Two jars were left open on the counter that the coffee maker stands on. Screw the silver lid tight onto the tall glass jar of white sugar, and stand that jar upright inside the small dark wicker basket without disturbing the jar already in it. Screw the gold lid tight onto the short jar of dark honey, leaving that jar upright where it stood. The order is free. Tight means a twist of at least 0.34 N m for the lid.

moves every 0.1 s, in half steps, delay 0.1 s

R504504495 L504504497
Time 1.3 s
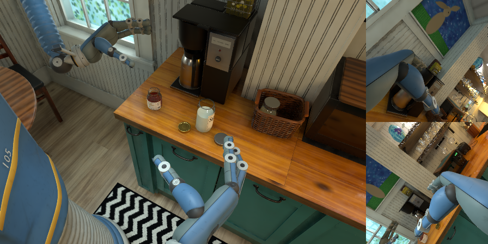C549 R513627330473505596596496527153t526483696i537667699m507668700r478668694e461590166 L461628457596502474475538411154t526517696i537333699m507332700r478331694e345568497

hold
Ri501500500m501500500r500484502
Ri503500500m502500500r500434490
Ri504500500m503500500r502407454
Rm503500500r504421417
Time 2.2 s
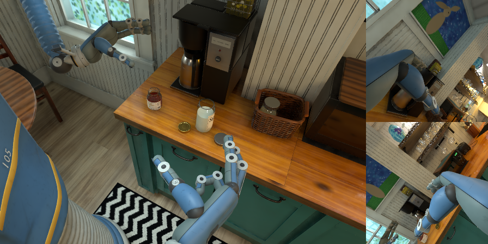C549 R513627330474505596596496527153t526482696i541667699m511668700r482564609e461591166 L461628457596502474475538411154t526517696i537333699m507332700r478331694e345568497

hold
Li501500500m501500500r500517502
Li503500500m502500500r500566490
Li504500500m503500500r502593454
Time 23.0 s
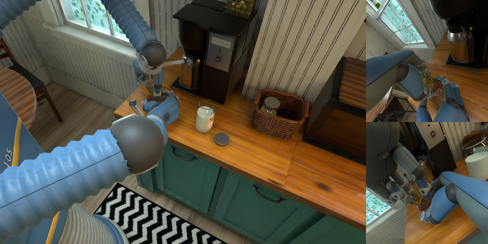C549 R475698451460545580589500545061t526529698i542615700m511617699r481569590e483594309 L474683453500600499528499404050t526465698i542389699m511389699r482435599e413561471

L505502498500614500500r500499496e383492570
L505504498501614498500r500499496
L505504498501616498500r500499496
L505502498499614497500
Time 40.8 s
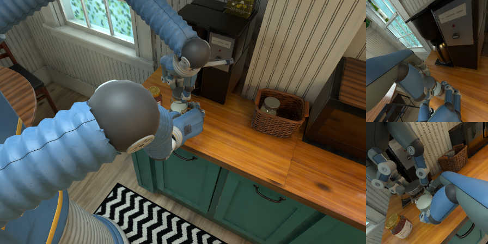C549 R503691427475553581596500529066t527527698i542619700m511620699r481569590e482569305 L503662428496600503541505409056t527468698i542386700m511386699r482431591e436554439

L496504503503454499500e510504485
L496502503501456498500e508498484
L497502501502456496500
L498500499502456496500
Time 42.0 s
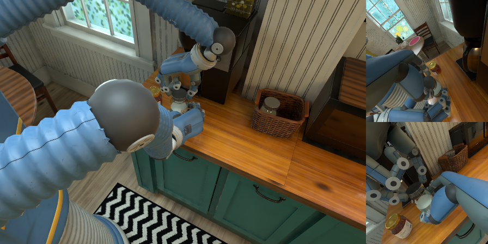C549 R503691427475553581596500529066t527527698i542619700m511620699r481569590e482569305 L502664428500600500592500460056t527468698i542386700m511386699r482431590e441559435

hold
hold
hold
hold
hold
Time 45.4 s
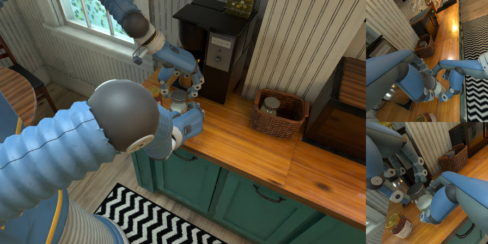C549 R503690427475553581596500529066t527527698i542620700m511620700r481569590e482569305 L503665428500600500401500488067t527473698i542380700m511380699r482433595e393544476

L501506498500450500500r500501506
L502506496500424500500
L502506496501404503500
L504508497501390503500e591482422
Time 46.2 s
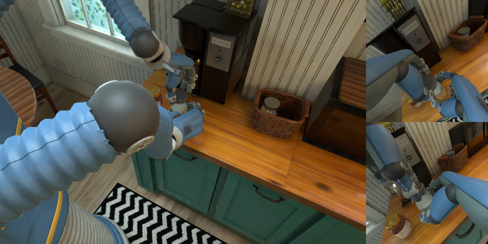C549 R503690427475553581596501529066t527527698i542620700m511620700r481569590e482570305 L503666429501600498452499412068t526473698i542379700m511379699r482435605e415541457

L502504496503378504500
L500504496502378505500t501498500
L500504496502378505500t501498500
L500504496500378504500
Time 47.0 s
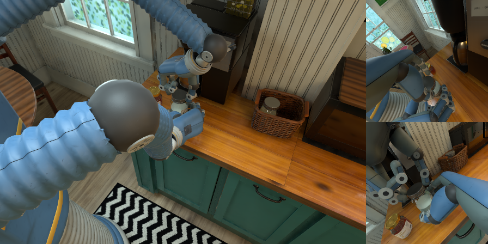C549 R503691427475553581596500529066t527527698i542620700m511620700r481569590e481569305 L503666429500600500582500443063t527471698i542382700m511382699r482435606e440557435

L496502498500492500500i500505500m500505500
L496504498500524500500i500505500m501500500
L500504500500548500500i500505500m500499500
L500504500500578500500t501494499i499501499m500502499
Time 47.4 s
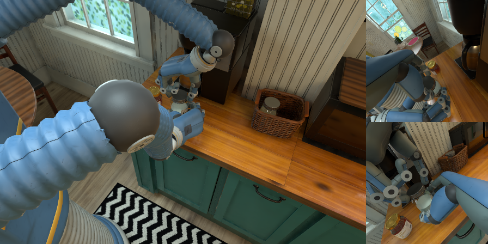C549 R503691427475553581596500529066t527527698i542620700m511620700r481569590e482569305 L502666429500600500589500455059t526472698i542388700m511387700r482435606e441559435

L503502499500600500500t501485498i499504499m499507498r500500496
L501500498500616500500t501478496i499507498m500510497r500500495
L504500497500620500500t500478496i499509498m500510497r500500495
L502498496502622501500t500478496i499510498m500511497r500500495
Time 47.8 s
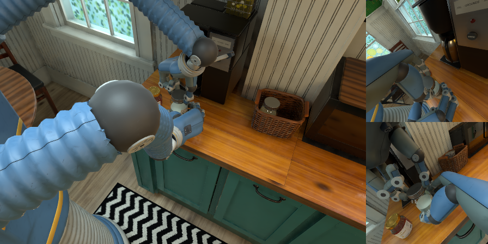C549 R503691427475553581596500529066t527527698i542619700m511620700r481569590e482569305 L503667429500600499553499415055t527469698i542389699m511387699r482435603e436551438

L502500496502622501500m499512497r500500495
L502500496500622500500r500499495
L502500496500622500500t499479496r500499496
L502500496500620500500m500511497r500499496
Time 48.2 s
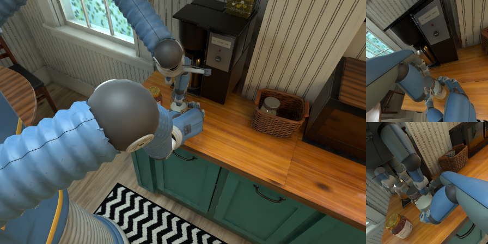C549 R503690427475553581596500529066t527527698i542620700m511620700r481569590e481569306 L503667429500600500482500402054t528469698i542390699m511387699r482435597e424542448

L502500496499620497500r500499496
L502500496499616497500e371522622
L502500496499610497500r500498497
L501500498499596497500
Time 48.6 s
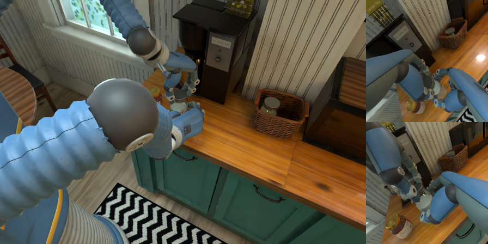C549 R503690427476553581596500529066t527527698i542620700m511620699r481569590e481569306 L503667429499600500421499439054t528469698i542390699m511387700r482433592e407541465

L503500499497580496500
L504500500497554496500t494479496r500499500
Rt500532494
hold
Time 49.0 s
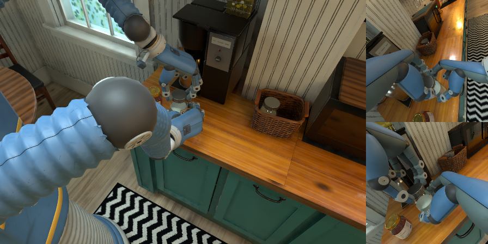C549 R503690427477553582596500528066t529527698i542619700m511619699r481569590e481569306 L503667428499600500401499484054t532468698i542389699m510388699r482432590e395543474

Lt491480496
hold
hold
R501504498t499521497i499489499m500492499 L503502499501504498500t493487498i499506499m501507498
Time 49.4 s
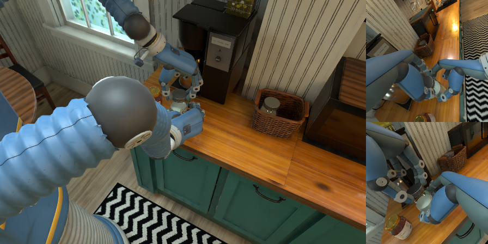C549 R503690427477553582596500527066t529527698i541619700m511619699r481569590e481569306 L503667428500600500401500487053t531468698i542390699m510388700r482431590e394544475

Rt500505500i500497500m500498500 Lt499497500i500501500m500502500
Rt500499500i500501500m500501500 Lt500501500i500499500m500499500
R502502496t500498500i500502500m500502500 Lt500502500i500497500m500498500
Rt500497500i500503500m500503500 L504502500t500503500i500496500m500496500
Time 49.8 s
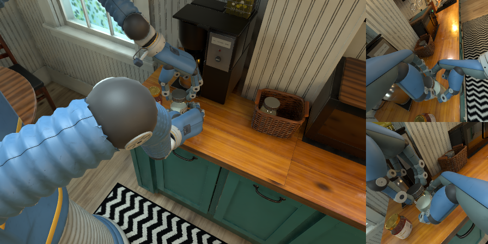C549 R503691427476553581596500528070t529524699i542621700m511620699r481569590e481569306 L503667428500600500401500488056t532470698i542389699m510387700r482431590e394544476

Rt500496500i500505500m500505500r500499502 Lt499504500i500492500m500493500r500501502
Rt499494500i500509500m500509500r500498507 Lt496508500i500488500m500490500r500502507
Rt498497499i500507499r500496510 Lt494508499r500502508
Rm500504500r500496511 Lt494506499m501496499r500501509
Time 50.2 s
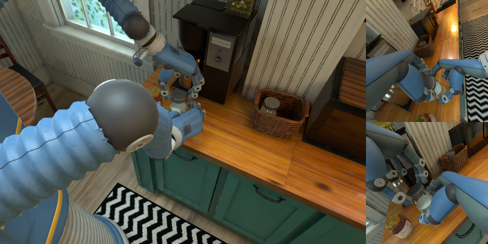C549 R503690427475553581596500529083t528519699i542628700m511628699r481567595e482569305 L503667428501600500401501489073t530477698i542379700m510378700r482433595e394544476

Rr500499508 Lt497500500r500501508
R504502495t499498500i500503500m500503500r500500506 L501504498498498499500t500499501i500496500m501497500r500502507
R505500489 L500504500495494497500t501498501
R508496479 L499506502489488495500m500497500r500501502
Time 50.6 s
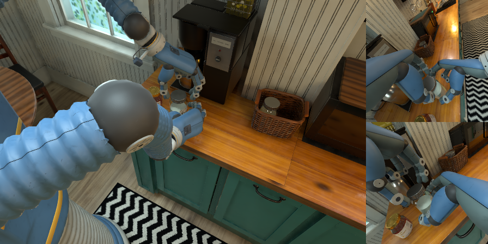C549 R503690427475553581596500529087t527518698i542632699m511631699r482565605e482569305 L503667428501600499401501488080t526479698i542374700m511374700r482435605e393544476

R512488466 L498508504482480491500t500499500r500500501
R517482451e505472476 L496508505475472488500e442562559
R524478438e509468462 L496510505472468484500e435572564
R525476430e514466453 L496508505472466484500e434578561
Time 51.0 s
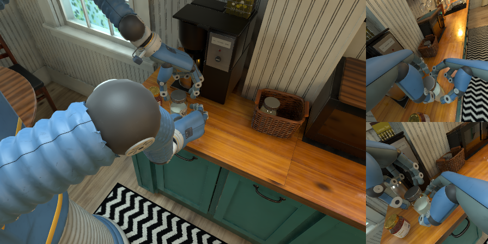C549 R505688420476553581596500528089t527517698i542633699m511633699r482565606e483567302 L503667429507599489403505475081t527479698i542372699m511372699r482435606e389550481

R527476426e514468449 L496510505472466484500e436578553
R529476423e513468446 L497510505470466483500
R531480424e512470444 L496510505470468483500
R531482424e512472444 L496510505470468483500
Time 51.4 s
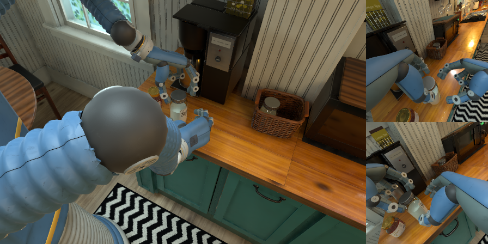C549 R509683408476553581596500528089t527517698i542633699m511633699r482565606e486561292 L502668429521595476411508455081t527478698i542372699m511372699r482435606e382562489

R531482424e510474443 L495512502470468483500
R529480423e508472442 L495512502470466483500
R529482423e507474441 L495512502472466484500
R530482425e506474443 L495512502472468484500
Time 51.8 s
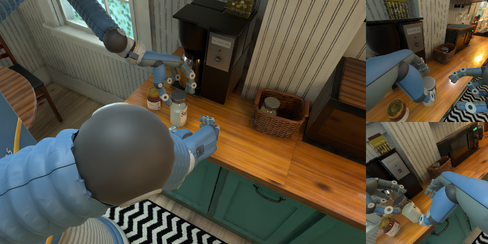C549 R513680395476553581596500528089t527517698i542633699m511633699r482565606e489557280 L502668430537586466423508436081t527478698i542372699m511372699r482435606e375574495

R527484431e503476448 L496512500470468483500
R524488441e501480458 L496514500472470484500t500494500i500506500m500506500
R517492455e498484472 L496512500478474487500t500488500i500512500m500512500
R514496471e496484485 L498510499484482492500t500488500i500512500m500512500
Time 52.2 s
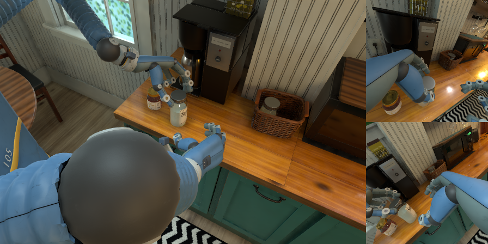C549 R517676384476553581596500529089t527517698i542633699m511633699r482565606e490554268 L501669430552576461438503422074t527476698i542375700m511375699r482435606e372583497

R509498487 L501506498491490496500t500501500i500512500m500512500
Li500512500m500512500
Lt500493499i499501500m500501500r500500499
Lt502476496i499501499m499501498r500500496
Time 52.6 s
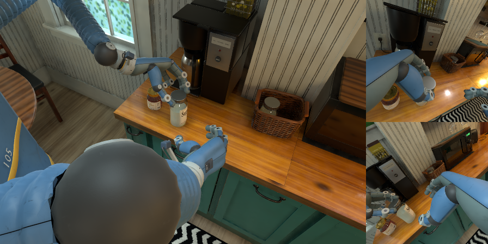C549 R518676381475553581596500529089t527517698i542633699m511633699r482565606e490553264 L501669430557572460443500418059t526475698i542390700m511390700r482435606e372586497

Lt503465493i499505497m499506496r500500495
Li499512497m499511496r500500495
Lt502471494i498517497m500516496r500500495
Lt502472494m500517495r500500495
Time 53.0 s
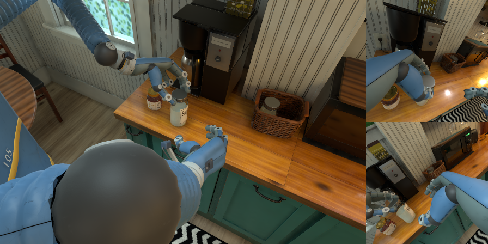C549 R518676381475553581596500529089t527517698i542633699m511633699r482565606e490553264 L501669430557572460443501418056t527466697i542384699m511384699r482435601e372586497

Lr500499496
Lr500499496
Lr500499496
Lr500499496
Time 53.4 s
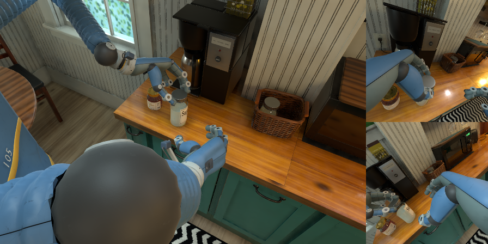C549 R518676381475553581596500529089t527517698i542633699m511633699r482565606e490553264 L501669430557572461443501418056t527467697i542385700m511385699r482434595e372586497

hold
R504504497 Lr500498498
R506504496
R508504497 Lr500498498
hold
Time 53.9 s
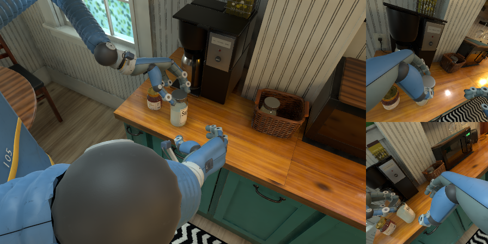C549 R518676381475553581596500529089t527517698i542633699m511633699r482565606e490553264 L501669430557572461443501418056t527467697i542385700m511385699r482432591e372586497

hold
R503504499
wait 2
L504498497
L504488497
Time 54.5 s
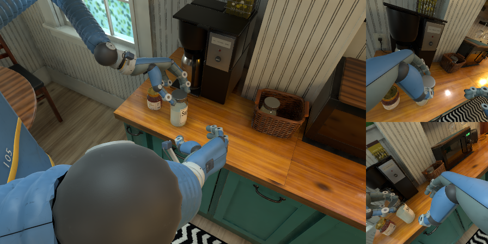C549 R518676381475553581596500529089t527517698i542633699m511633699r482565606e490554264 L501669430557572461443501418056t527467697i542385700m511385699r482431590e372586497

L506462496
L511426496
L536406491500498500500
L566406483
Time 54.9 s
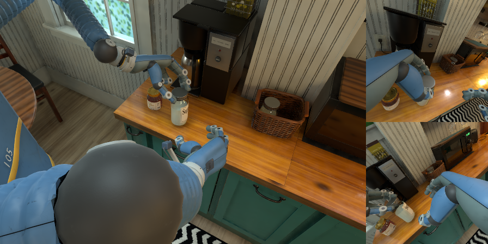C549 R518676381475553581596500529089t527517698i542633699m511633699r482565606e490554264 L502664430557572460443500418055t526467697i542385700m511386699r482431590e371584497

L599420475502496501500e563452475
L619430471502494501500e581452466
L622436468500492500500
L621438470501492498500
